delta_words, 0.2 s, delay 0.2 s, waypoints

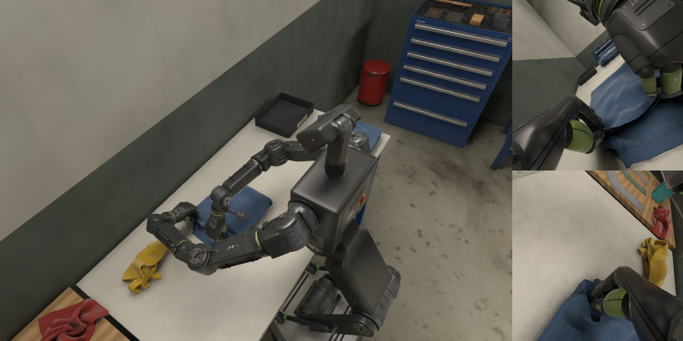R -206 1242 800, 18 95 24, -59 30 -75, 0, tips 14 45 125, 23 51 126, 4 49 126, -12 47 122, -28 49 110. L -335 1241 900, 21 93 29, -56 36 -75, 0, tips 15 -43 122, 21 -53 125, 4 -53 124, -12 -49 121, -28 -51 109. Base. Camera 1294, -4 73 69, 100 6 0

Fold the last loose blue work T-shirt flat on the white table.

R left 2 down 1 near 1 tipaway 0 open 1t501498500i498499500m500501499r500504500l500504500 L left 1 down 1 near 1 tipaway 0t501493497i499506498m500501499r500499500l501499500 B500500500
